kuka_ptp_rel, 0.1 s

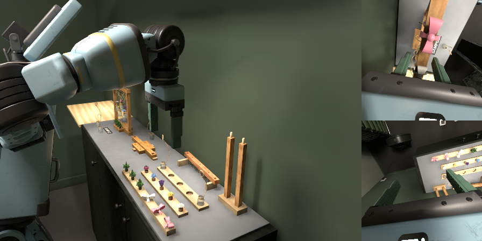R joints 24 115 5 99 118 -104 11, 310 -523 370, 0 0 -100, 1 100 0, 110. L joints 121 54 -98 58 -84 102 -84, 530 505 275, 0 -1 -100, -100 -2 0, 50. Torso joints 502. Base. Camera 46 -1070 602, 47 83 -31, 87 -49 1

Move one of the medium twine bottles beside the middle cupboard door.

R: PTP_REL {A1 0.11, A2 -0.03, A3 -0.06, A4 0.03, A5 -0.02, A6 -0.04, A7 0.00}
L: PTP_REL {A1 0.16, A2 0.04, A3 0.04, A4 0.10, A5 0.00, A6 0.17, A7 0.07}
